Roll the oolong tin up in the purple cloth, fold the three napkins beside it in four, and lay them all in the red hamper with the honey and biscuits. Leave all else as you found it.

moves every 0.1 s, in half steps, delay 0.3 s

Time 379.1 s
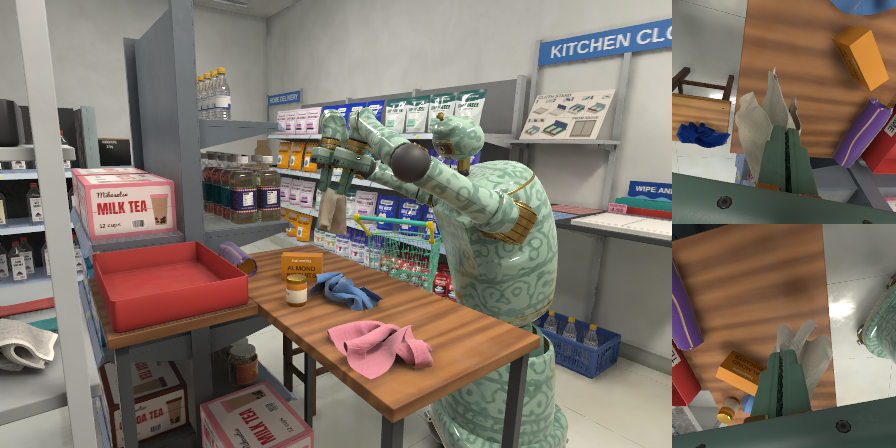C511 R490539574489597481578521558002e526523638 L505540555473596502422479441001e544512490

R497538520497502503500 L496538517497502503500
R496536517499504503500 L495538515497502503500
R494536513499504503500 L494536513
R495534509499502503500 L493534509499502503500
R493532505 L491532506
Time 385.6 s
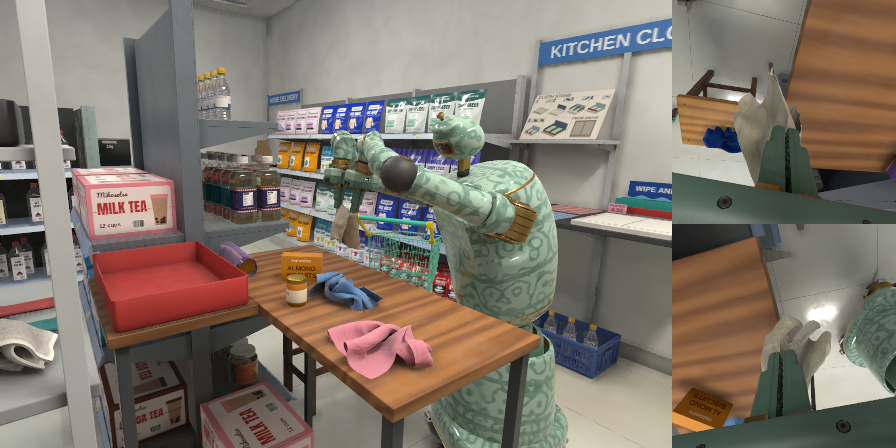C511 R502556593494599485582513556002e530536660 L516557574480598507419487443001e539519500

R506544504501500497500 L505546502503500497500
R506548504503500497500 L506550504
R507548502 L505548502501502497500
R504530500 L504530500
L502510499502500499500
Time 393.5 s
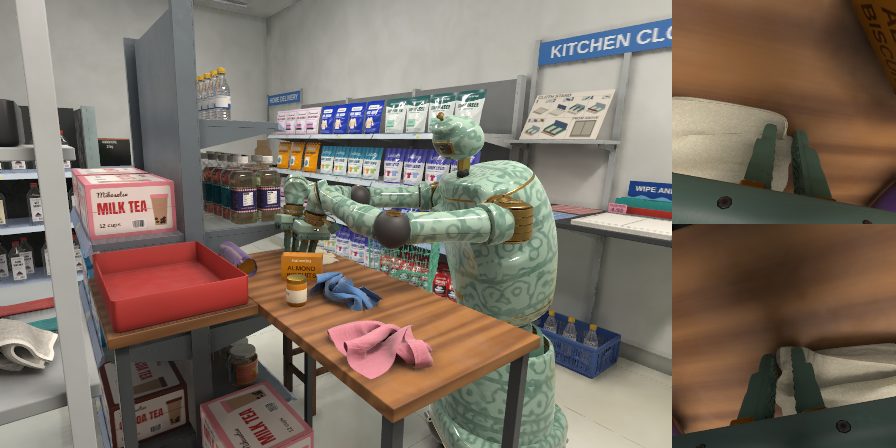C511 R464591567494599485581513556016e520551622 L477592547479598507419486444016e535551489

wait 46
R500496500500500500503 L502494499500500500503
R500482500 L500482500500500500503
R500466500 L499466498501500502503
R499450498 L499450498
R499442498 L499442498500500500500
R501444502504500499500 L504446500499500496500
R504454505506500498504 L509452501500500494500
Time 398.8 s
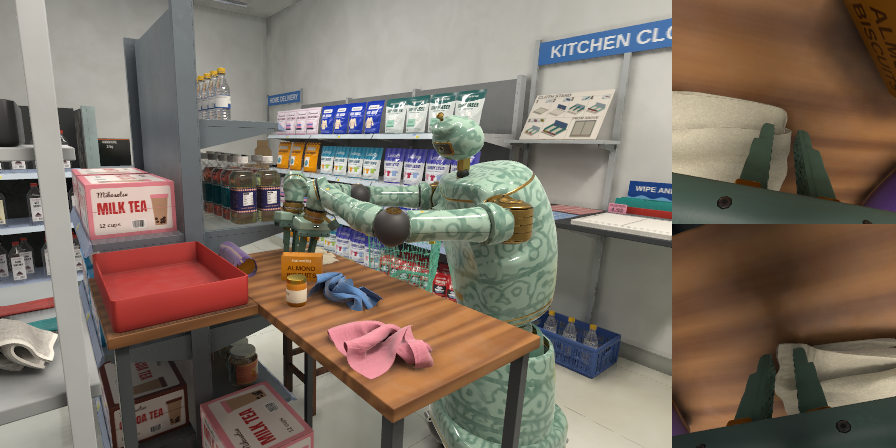C511 R463588567494599485581513556019e520548621 L477588547479597507419486444020e535549489

R507458508508502499500 L513456499501500491500
R509458512510502498500 L517458500501500491503
R512460515509500496500 L523460499501500491500
R516462517509500496500 L528460500501498491504
R519464520507500497500 L532462500501498491500
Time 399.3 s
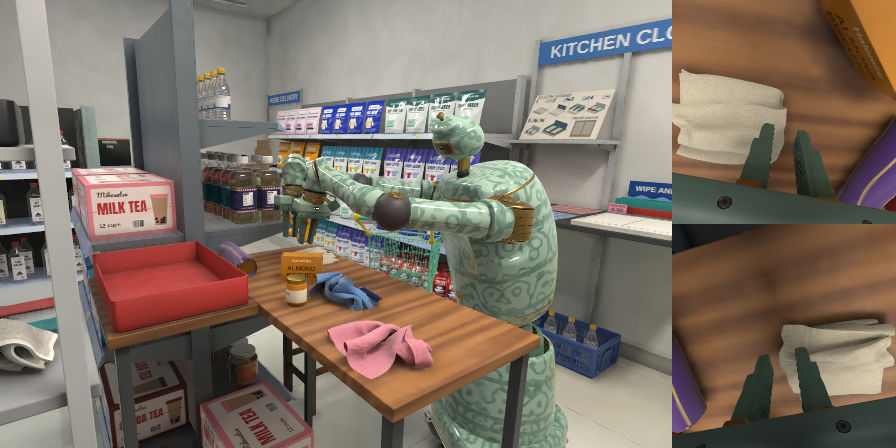C511 R464574568495599490582510556023e521536617 L479574547484598507418490444020e535538492

R522464523507500497503 L537464500501500491500
R523466525509500494500 L539466500500500489500
R522470523509502494500 L539470500501500491500
R515482516 L526482500500500494500
R507494506502500499500
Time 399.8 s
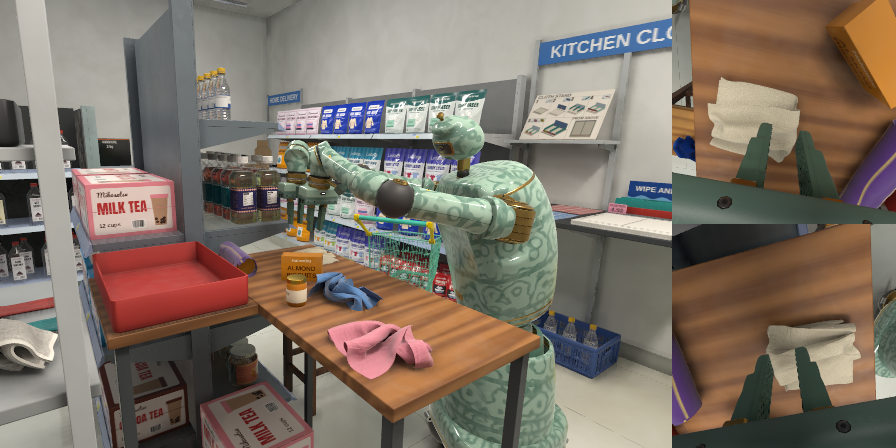C511 R468564573498600497582503557026e523529619 L487564547491599507418497443024e537530490

hold
L502498499
hold
hold
hold
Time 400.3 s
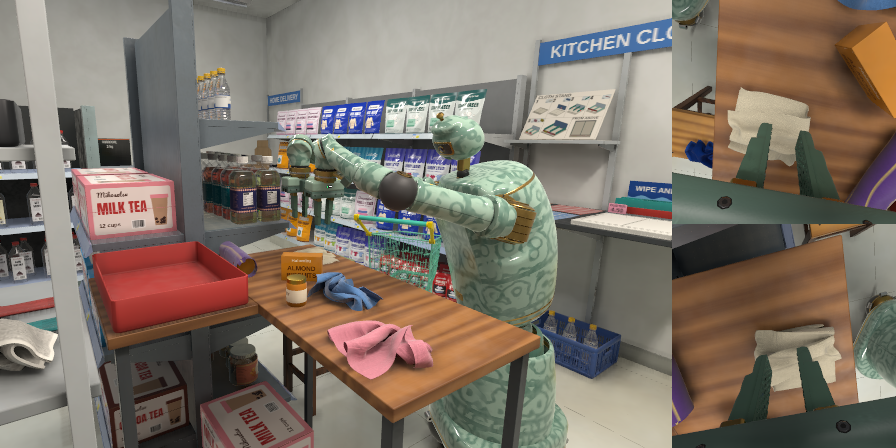C511 R471561576500600500582500557026e523527620 L491561547495600507418500443024e538528489

B500500501
B500500508
B500500521
B500500535
B500500548
B500500559
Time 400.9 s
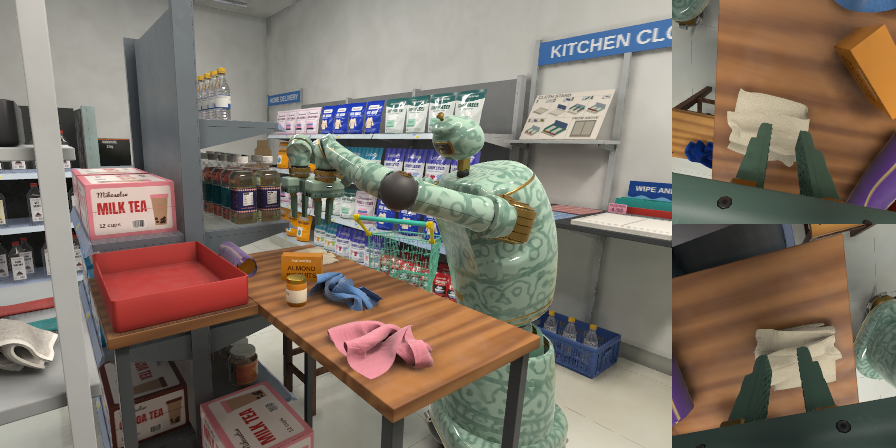C511 R471561573500600500581500558026e522527617 L491561544495600507419500442024e540528486

B500500568
B500500573
B500500574
B500500571
L501498502 B500500564
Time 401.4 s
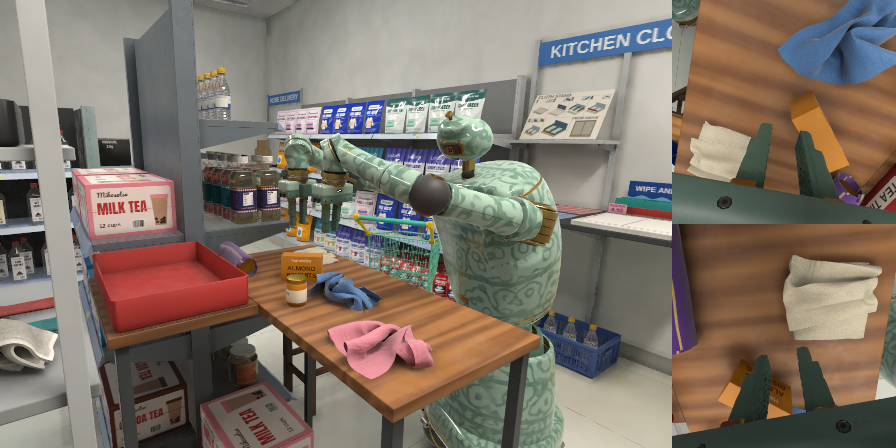C511 R473561537500600500568500574026e514527589 L499561513494600506433500426024e561528465

B500500555
B500500544
B500500529
B500500514
hold
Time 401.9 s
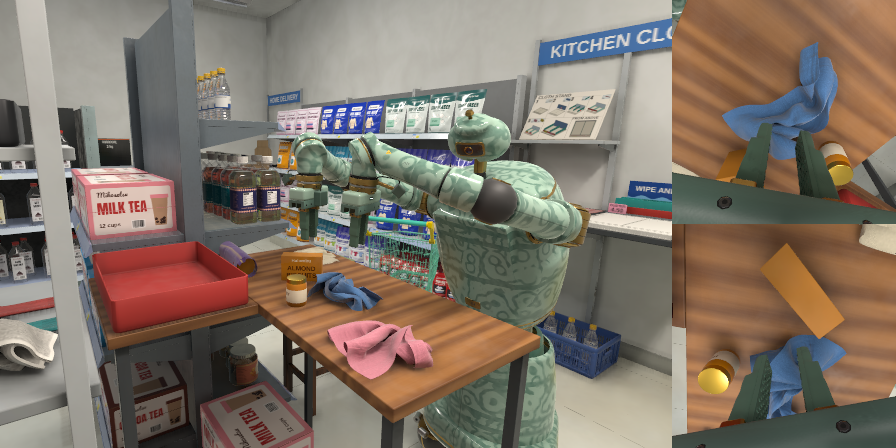C511 R484561500500600500550500587026e512527563 L515561483493600505450500413024e582528451

hold
hold
R503498501
hold
hold
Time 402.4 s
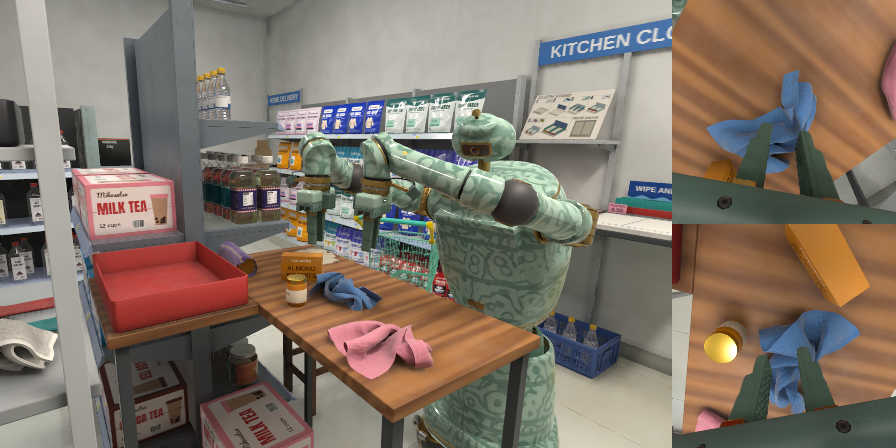C511 R488561492500600500545500589026e513527556 L519561476493600504455500411024e588528448

hold
R513500512500486500500 L506502500500498500503
R527500524500470500500 L508504499499496498500
R531502531500464500500 L509506496499496496500
R531504531500464500500 L509506496499496498500
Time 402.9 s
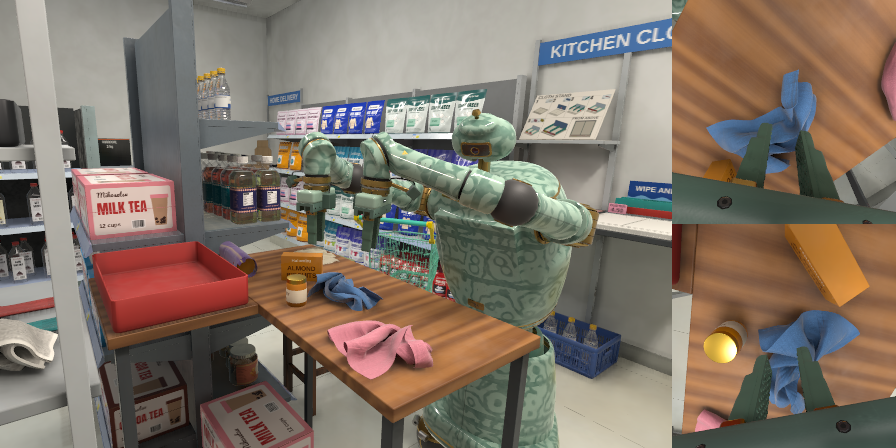C511 R488561492500600500545500589026e513527556 L519561476493600504455500411024e588528448

R530508527501464497500 L509510496499496498500
R529508525501464497500 L510512498499496498500
R527510524502464499500 L508512499499494498500
R524510523500464500500 L508512499499494498503
R523512521499466498500 L507512497499496496500
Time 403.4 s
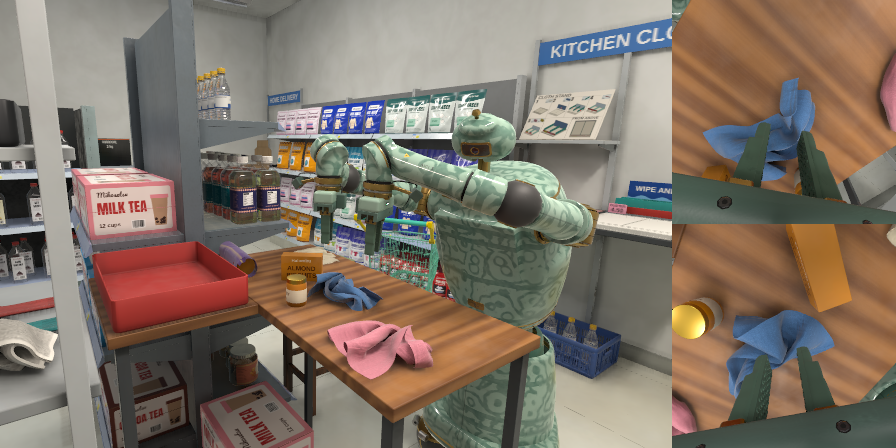C511 R496562499500600500513500599026e506529568 L522563475494600503459500409027e589529446

R523514519499466498500 L507514497499496496500
R521516520502464499500 L507516497499496498500
R520516518502464499500 L507516497499496498500
R517516515500466500500 L507518497499496498500
R516518513500466500500 L506518498499496498500
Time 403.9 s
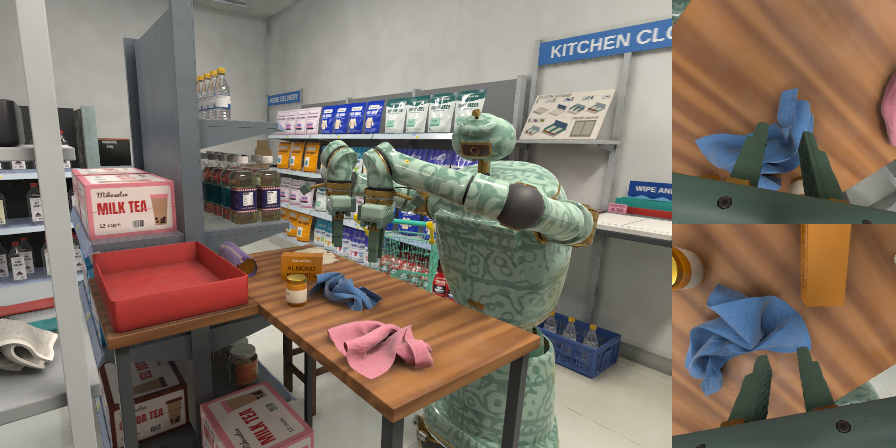C511 R502566504500600500483500599026e504530574 L523567474497600502462500407030e590530445

R515518511500464500500 L506518498499496498500
R513518510501464497497 L506518498499494496500
R510520509501464497500 L506520498
R509522507500466500500 L506520498499496498500
R509524505498476501500 L503520497
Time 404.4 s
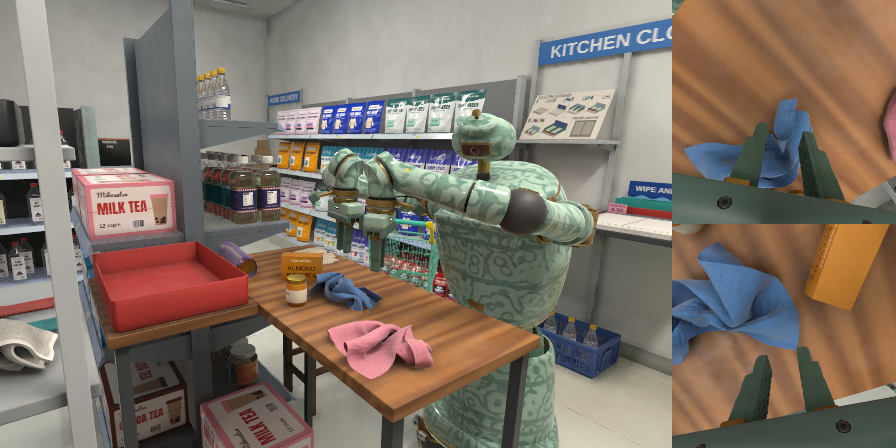C511 R506571508499600500451500587026e503532578 L525572473498600501466501406030e591532444

R509526505500484500500 L503522497498496501500
R507532506500488500500e495526504 L504526499
R506536504500488500500 L504528499500496500500
R503540503500488500500 L502530499
R503538503500488500500 L502528499500498500500
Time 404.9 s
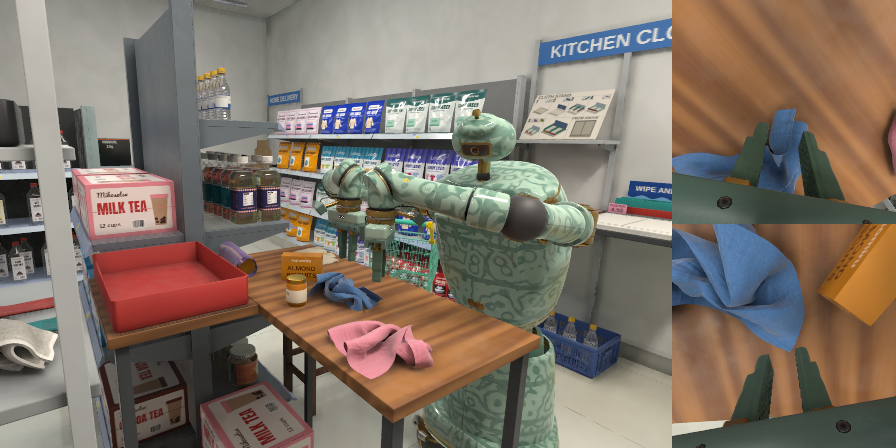C511 R508577509500600500430500572023e502536580 L525578472500600500470500405030e591535443

R503522501 L502518499500498500500
R503508501
L503498501
hold
L501500502
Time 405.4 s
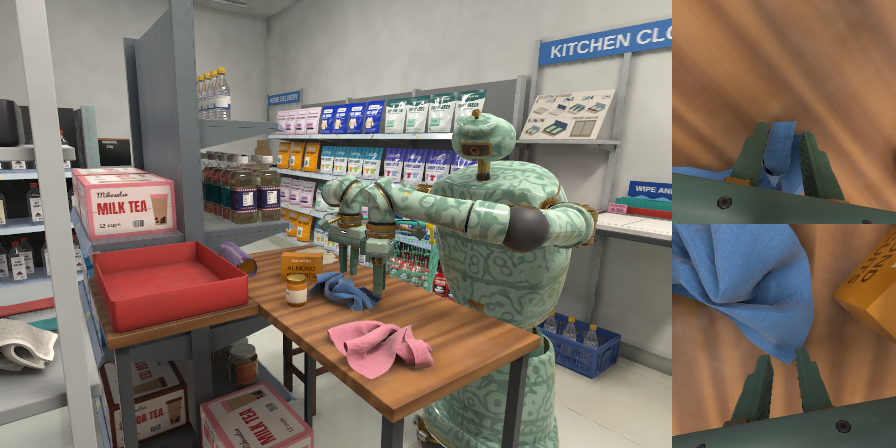C511 R509587510500600500424500564023e501542581 L526585472500600500472500404030e591540441

R500506500 L501508502
R499514498 L501514502
R499518498 L501518502
R499518498 L498518501
R500518500 L499518503
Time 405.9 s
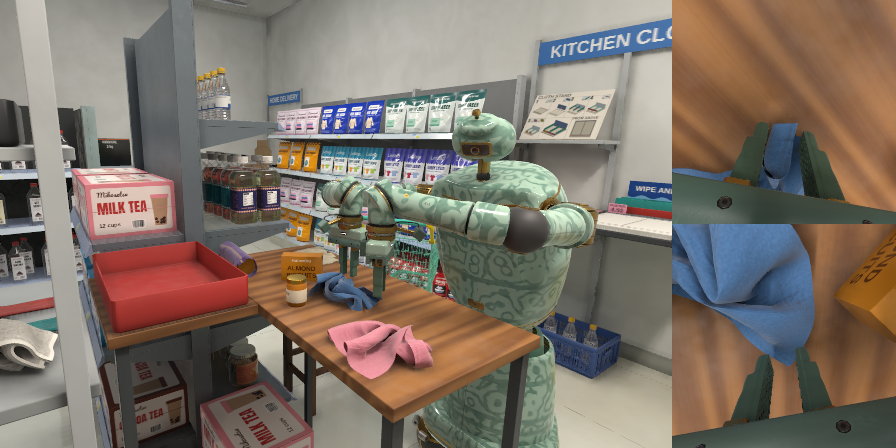C511 R509589510500600500424500565023e501543581 L526587472500600500472500404030e591541441

R500516500 L501518502
R500510500 L501512502
hold
hold
hold
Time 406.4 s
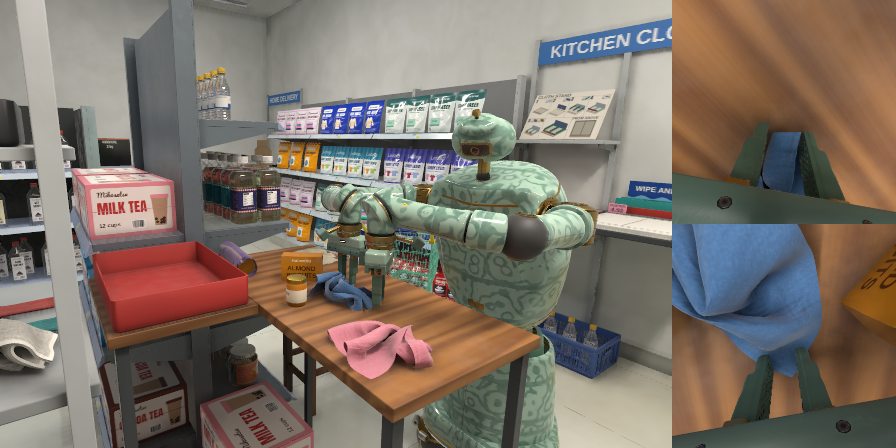C511 R508593509500600500424500565023e500545581 L526592472500600500473500404030e591544441

R500504500500500500497 L501498502500500500497
L501498504500500500493
R501504502500500500497 L501498504
L501498504500500500495
R501504502500500500497 L501498504
L502500506500500500495
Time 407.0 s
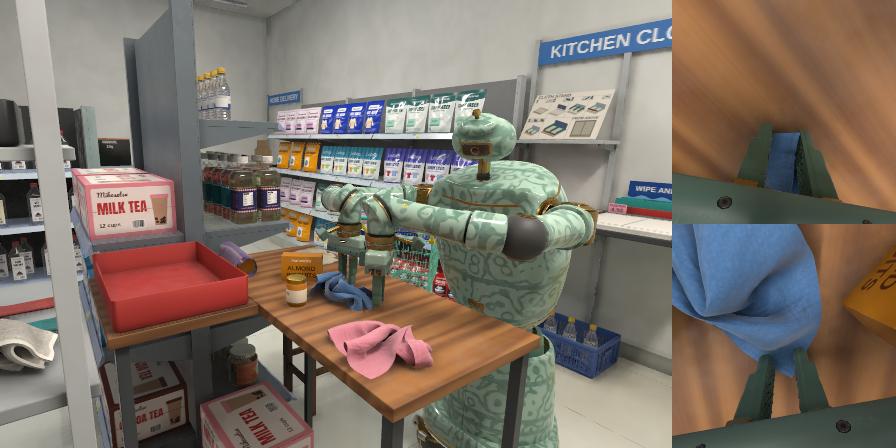C511 R508593509500600500424500565017e500545581 L526592473500600500473500404023e591544441

R500504500502500499497 L502500506
R500504500502498499493 L502498506500500500495
L502498506
R501504502500500500495 L502498506500500500495
L501500504
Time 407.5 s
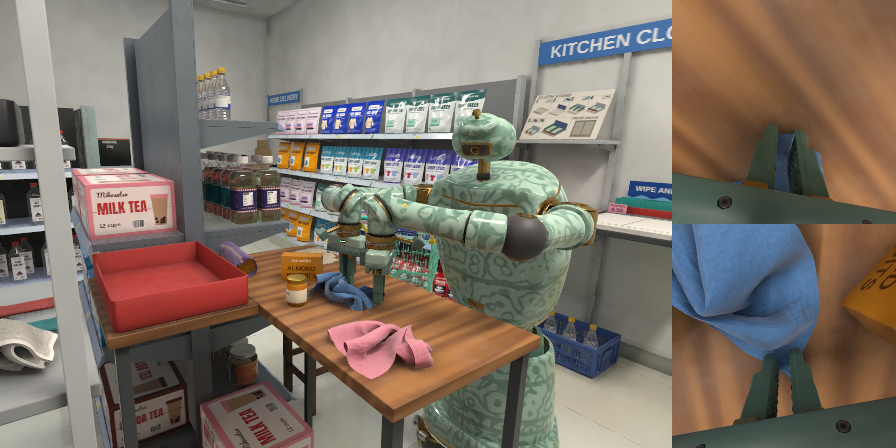C511 R508593509500600500424500565006e500545581 L526592474500600500473500404006e591544441

L501500504
hold
L501498502
hold
hold
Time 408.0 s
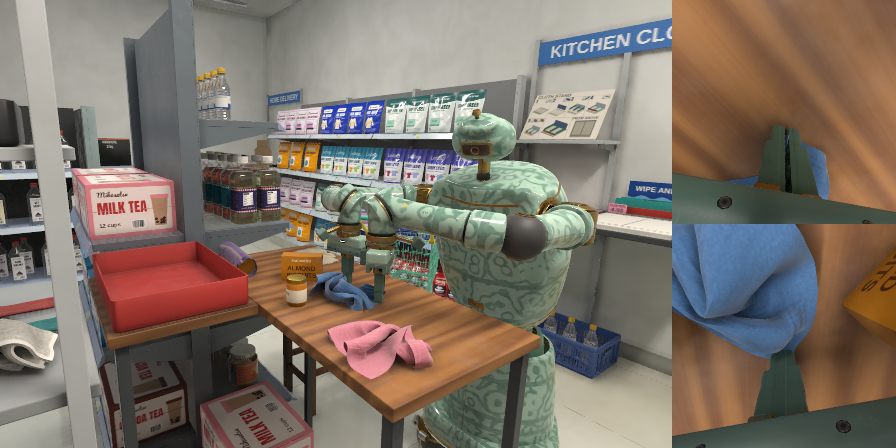C511 R508593509500600500423500564000e500545581 L526592475500600500473500404002e591544441

hold
R503486503 L501484502
R503468503 L503468501
R503458503 L505460502
R503460503 L505462502
R503474501 L503478501
L501492502
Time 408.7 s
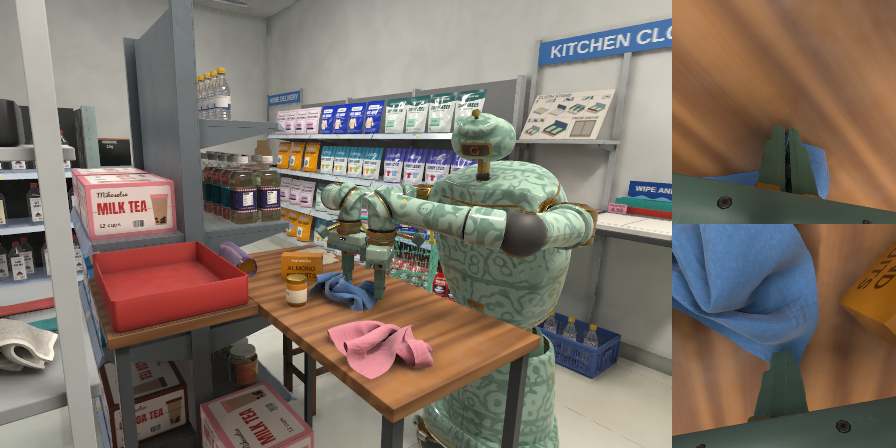C511 R508588510500600500423500564000e501542581 L527588475500600500473500404002e591540442

hold
hold
R500502500500500500513
R498506501500500500526
R497508499
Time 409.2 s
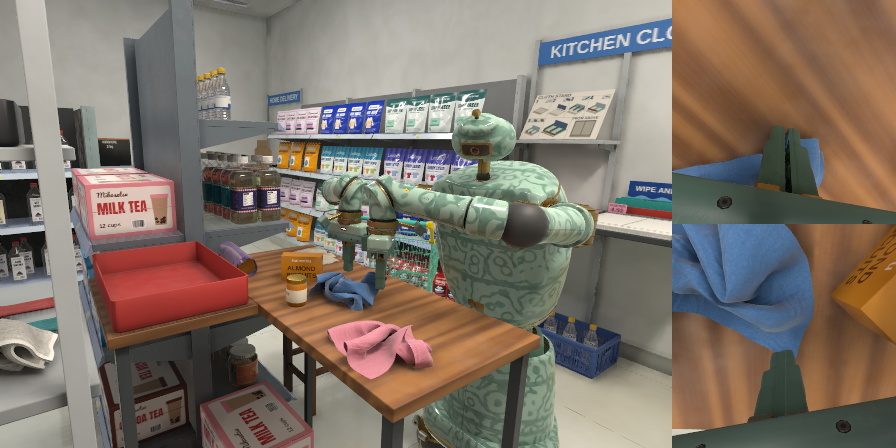C511 R509584510500600500423500564000e501540581 L527584476500600500473500404002e591538442

R497508499
hold
hold
hold
R500506500500492500503
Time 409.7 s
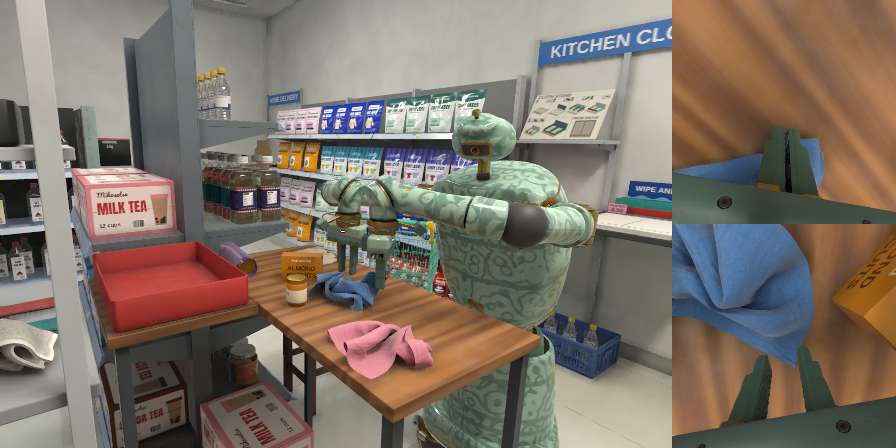C511 R508586509500600500423500564026e501541580 L527584476500600500473500404002e591538442

R497512497500484500506
R497514497500482500500
R499512498500484500500
R500510500498490501500
R500510500
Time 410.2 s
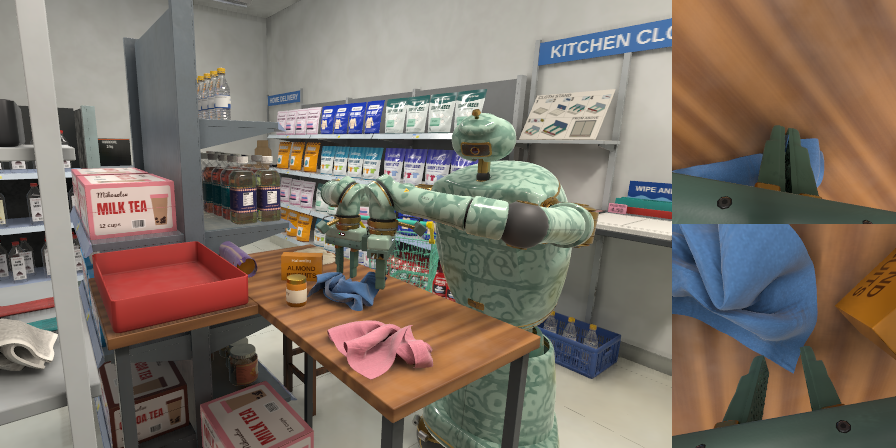C511 R507588509500600500419500558032e501542580 L527584476500600500473500404002e591538442

R500512500
R503512501
R503512501
R501510502
hold
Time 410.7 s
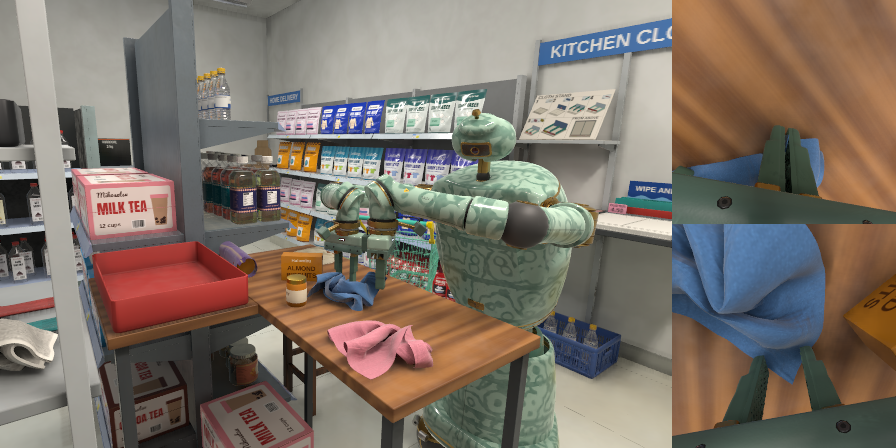C511 R507592509500600500415500553032e501543580 L527584476500600500473500404002e591538442

hold
R500504500502500499497
hold
hold
hold
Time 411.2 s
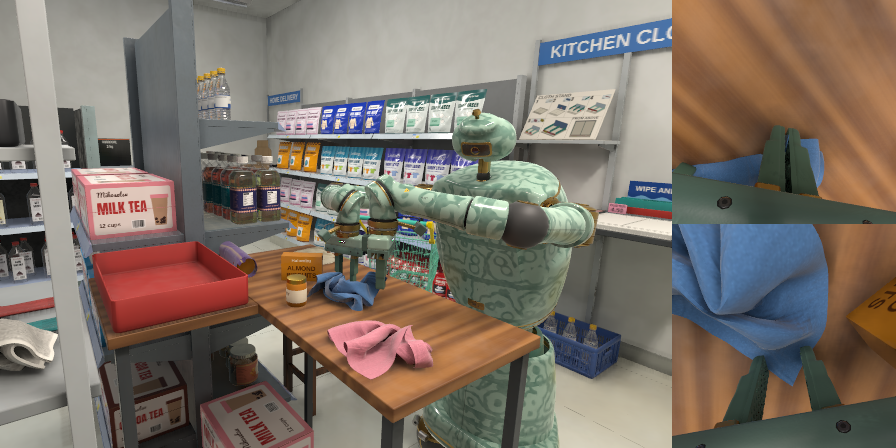C511 R507593509500600500415500553029e501544580 L527584476500600500473500404002e591538442

R501504502500500500496
hold
hold
R501504502500500500497
hold
hold
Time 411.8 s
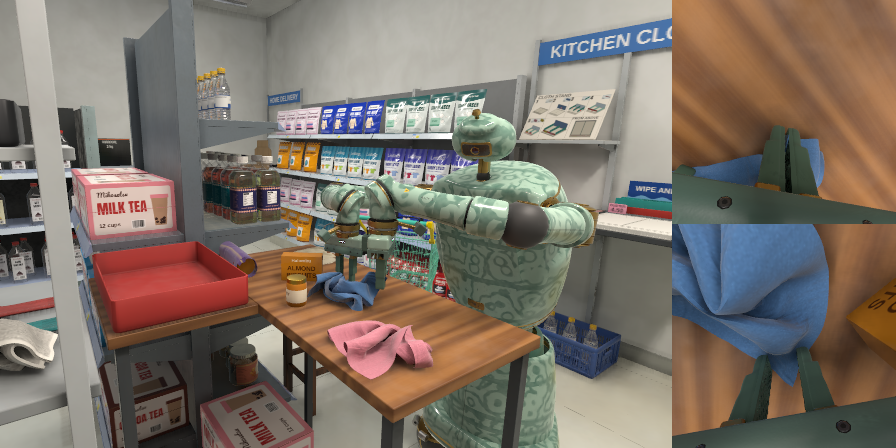C511 R507593509500600500415500553025e501544580 L527584476500600500473500404002e591538442

R501504502500500500497
hold
hold
R503504501502500499496
hold
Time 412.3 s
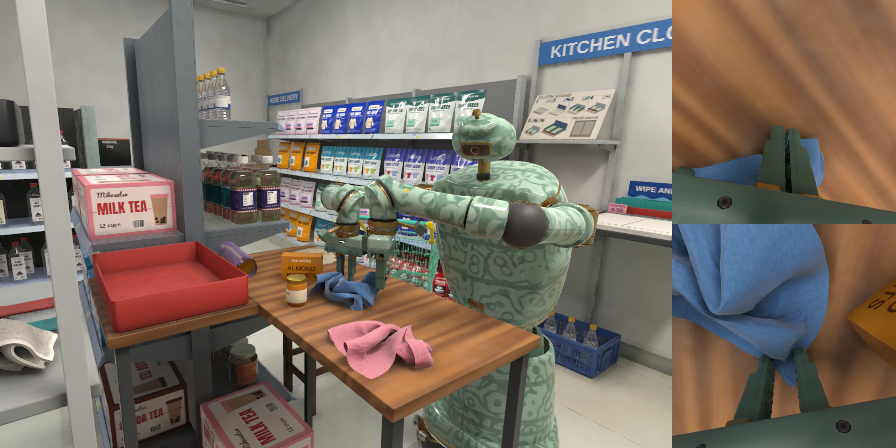C511 R507593509500600499415500553020e500544581 L527584476500600500473500404002e591538442

hold
R501504502500500500497
hold
hold
R500504500500500500494
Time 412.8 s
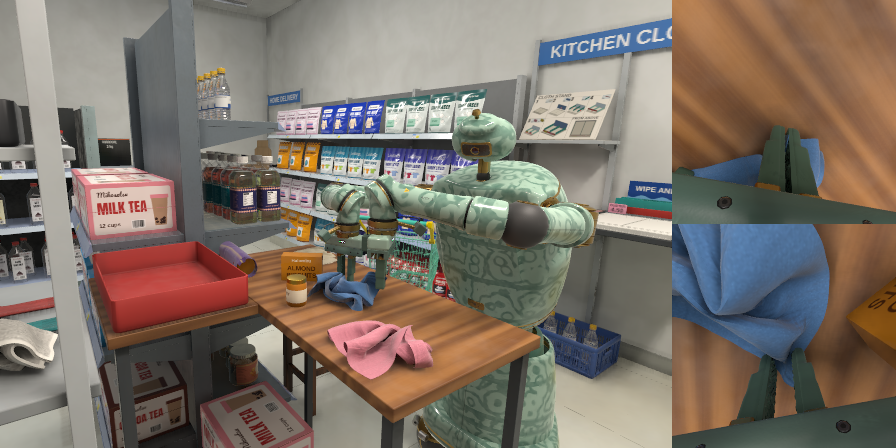C511 R507593509500600500415500553016e501544580 L527584476500600500473500404002e591538442

hold
R500504500500500500495
hold
hold
hold
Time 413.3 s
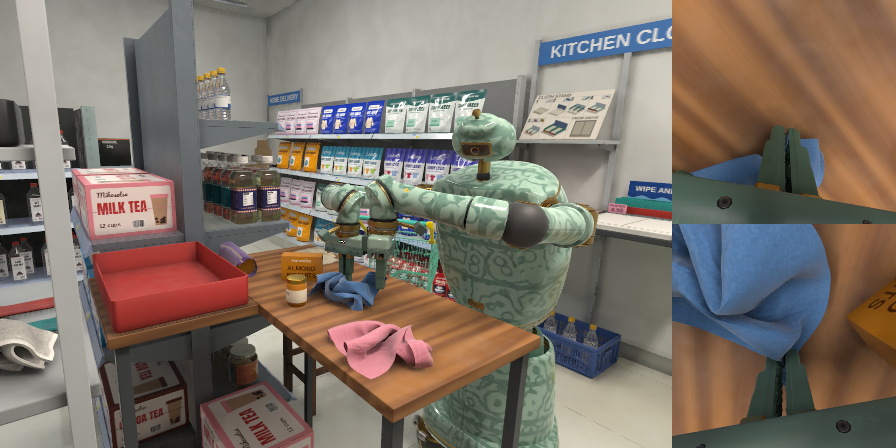C511 R507593509500600500415500553002e501544581 L527584476500600500473500404002e591538442

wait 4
R506474500501498502500 L506480500498506501500e505496496
R513444499499498503500 L514460499497510503500
R517426500497498503500 L521448498497510503500
R518426502498496505500 L523448497497510503500
R518430502498496505500 L523452497497510503500
R519434503497498503500 L523452497497512503500
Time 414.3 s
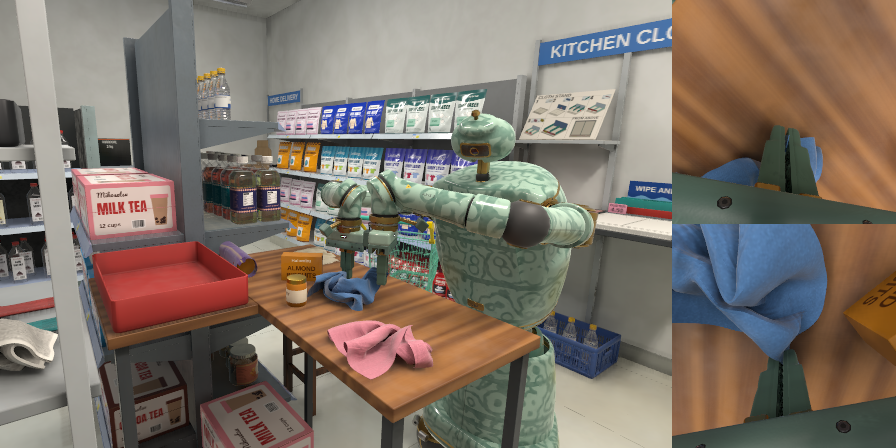C511 R508587508499600499415500552002e501541580 L528580475499600499469499405002e592536441

R519436503498496505500 L525448497495512504500
R520438503497494508500 L528448495494510507500
R523438504495494509500 L532448494492510507500
R521440505495494509500 L535446495492512507500
R522442506495494509500 L535446497491512506500
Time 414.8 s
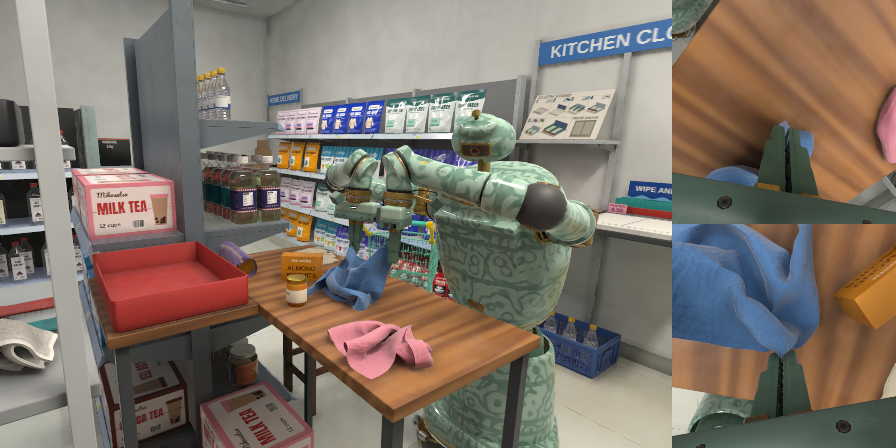C511 R513569509495600496413497549002e503529580 L534566474494600496459494409002e597528439

R522442506495494509500e510470504 L535446497493512505500
R523444508495496509500e510472503 L533448497494512507500
R521446509496496510500 L532448498492512507500e526476496
R522450511496494510500 L530450501492510507500
R519452510496494510500 L529454502492508507500
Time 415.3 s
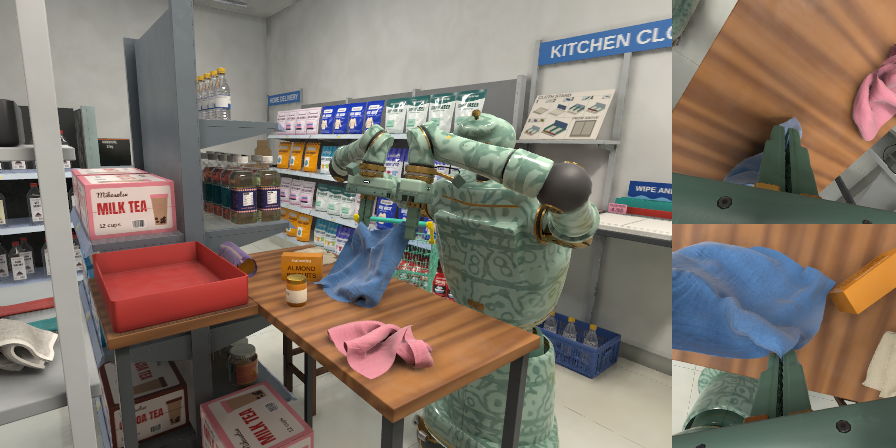C511 R519551510486599490411492544002e506518581 L544551473486599490450484415002e608517436

R519450510496494510500 L527454504490508508500
R522452511496494510500 L527454504490508508500
R520456512494494511500 L527454504492506507500
R520458512494494511500 L526456505492506507500
R518458512496494510500 L526456507490508508500
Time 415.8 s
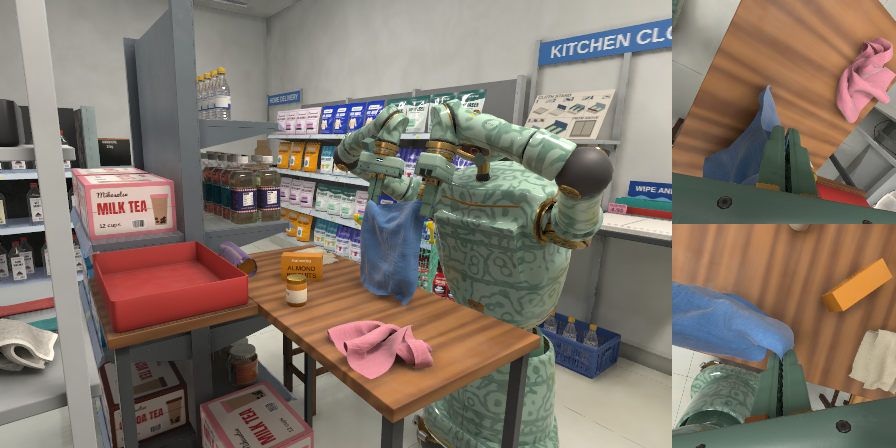C511 R524539512478596485410486541002e510511583 L551539473478596485445475421002e614511435

R518462512495496509500 L524460507492508507500
R512476508498498505500 L515476505495504504500
hold
R500500500
hold
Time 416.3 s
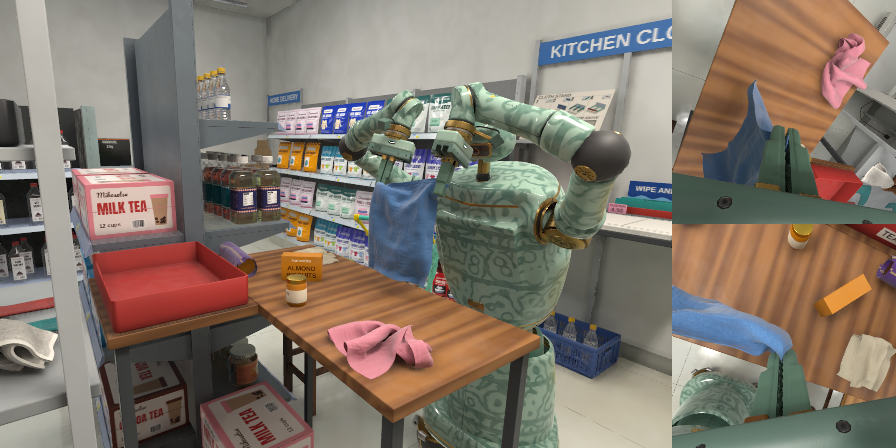C511 R529528515470593479409479537002e514503586 L558528474470593479442465427002e621504437

hold
hold
L501498502
hold
hold
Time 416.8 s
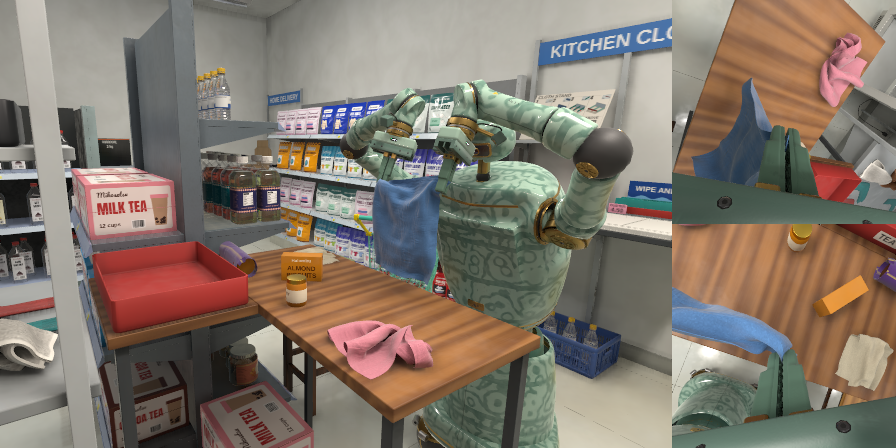C511 R529527516469593479410479537002e514502586 L558527474469593479442464427002e621503437

hold
hold
hold
hold
hold
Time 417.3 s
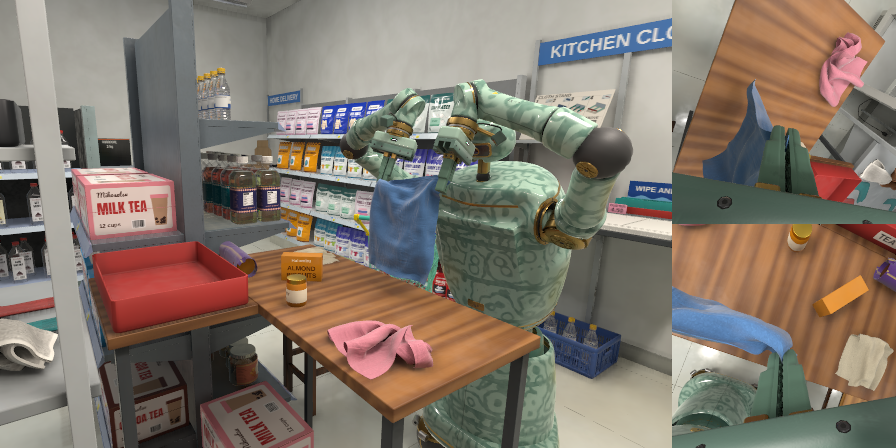C511 R529527516469593479410479537002e514503586 L558527474469593479442464427002e621503437

hold
hold
hold
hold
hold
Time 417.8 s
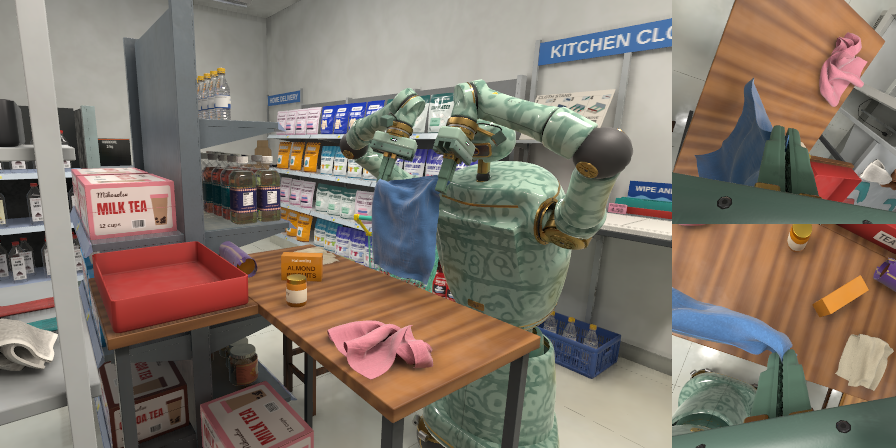C511 R529527516469593479410479537002e514503586 L558527474469593479442464427002e621503437

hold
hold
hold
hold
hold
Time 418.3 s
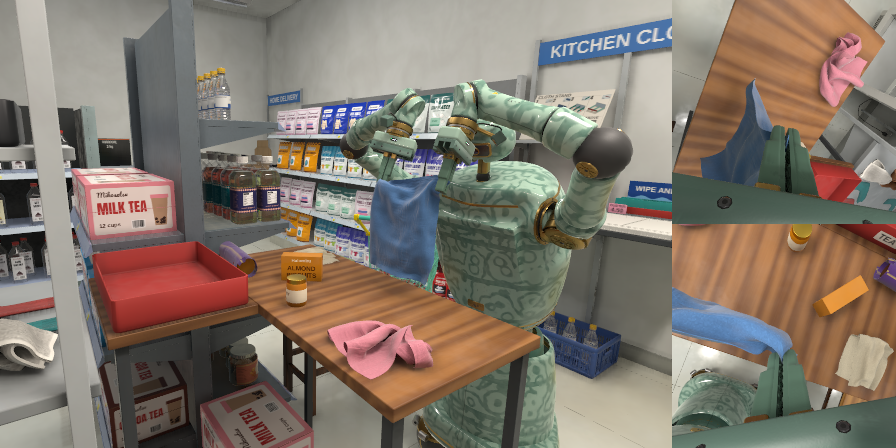C511 R529527516469593479410479537002e514503586 L558527474469593479442464427002e621503437

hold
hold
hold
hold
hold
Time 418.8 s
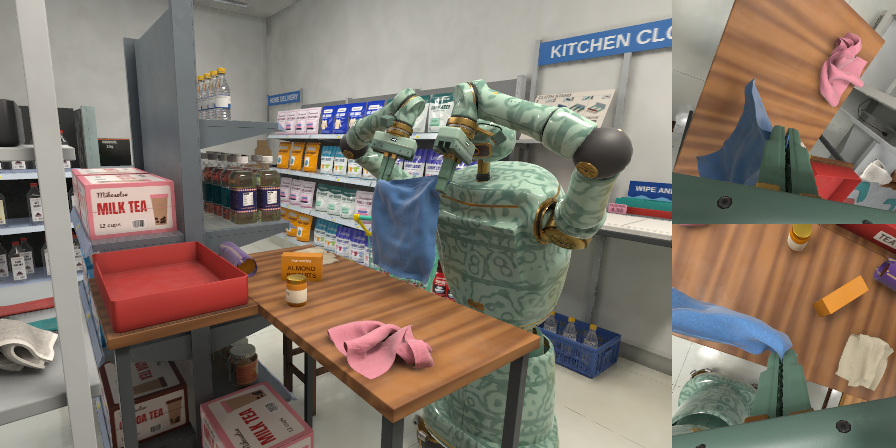C511 R529527516469593479410479537002e514503586 L558527474469593479442464427002e621503437

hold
R520500518 L524500512
R539500534 L546500525e523490497
R546498540 L554500528e527488498
R541502538 L549504526e536480503
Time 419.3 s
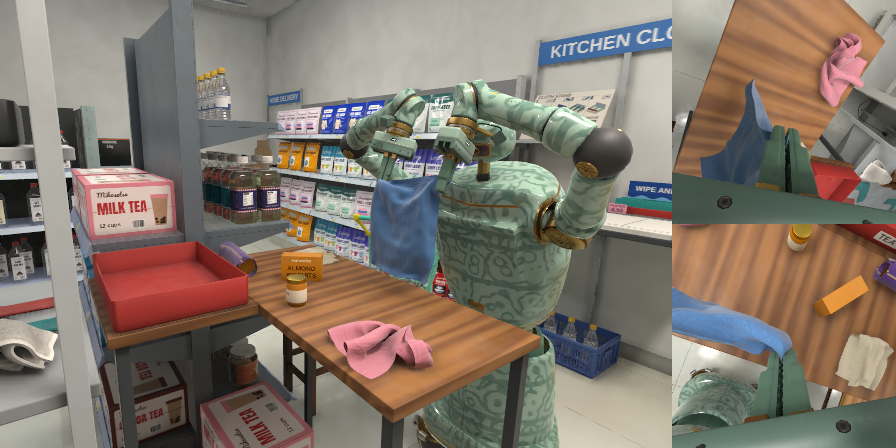C511 R530527516470593479410479537002e514502587 L558527474469593479442464427002e623503437

R533506530 L541508522e543472511
R532508526 L536508520e544472513
R531518524 L534518521501502497500e531484507
R528532521503500497500 L530530520503500497500
R521542515 L521540515505500496500
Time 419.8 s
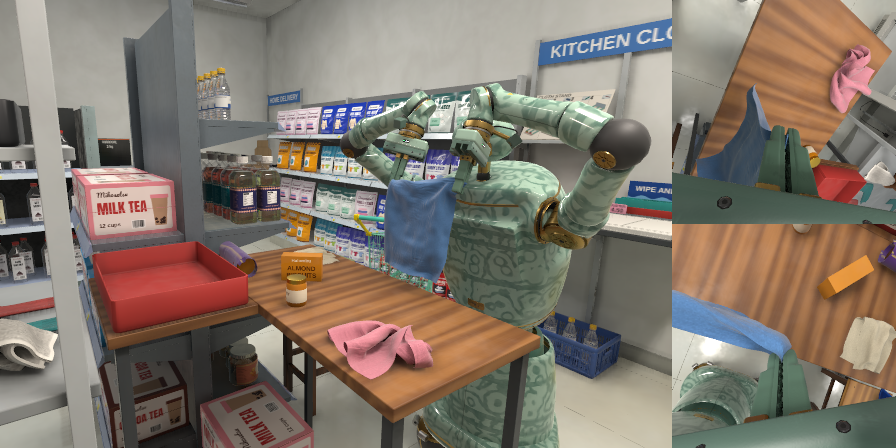C511 R540528525469593479410479537002e514502589 L571528481469593478442463427002e632497438

R515546511502500495500 L514544509504500494500
R500540500504500494500 L499540498
R480532488 L482532488503500497500
R467526477503500497500 L468526478503500497500
R461522472503500497500 L461522472503500497500
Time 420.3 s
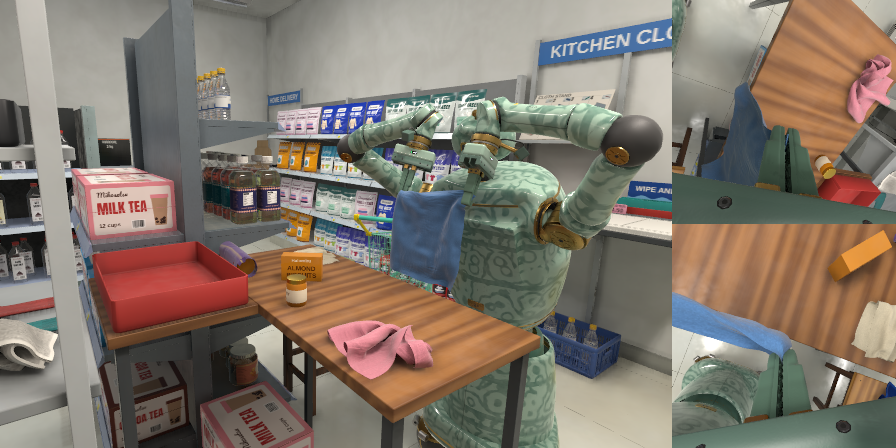C511 R546536529471594480409480536002e512506587 L576537485472594480441467427002e634498437

R459518473 L460518471501500497500
R462516474501500497500 L464516474
R464514475 L464512475500500500500
R465512477 L466510475502500499500
R464510475500500500500 L466512475
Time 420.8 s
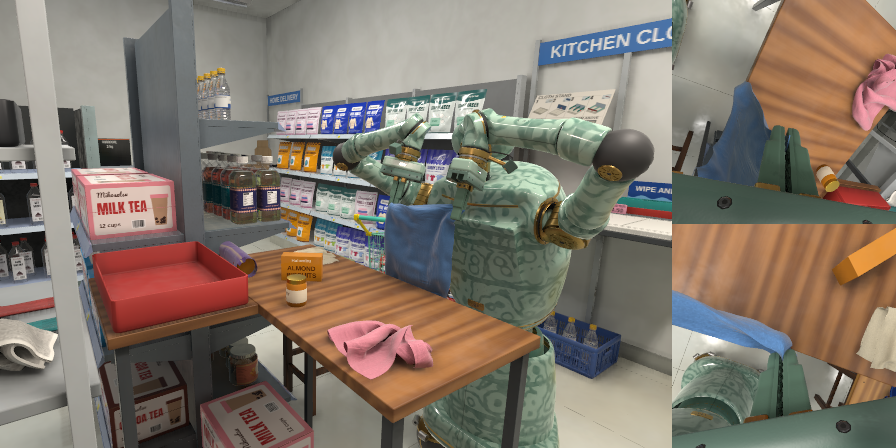C511 R537544522475595483408483536002e508513587 L567544478475595482440471426002e627506433

R466510475502500499500 L466512475500500500500
R466512475502500499500 L464512475499500498500
R465514477 L464512475501500497500
R465518477501500497500 L464516474
R464520475 L466520473501500497500e479532491
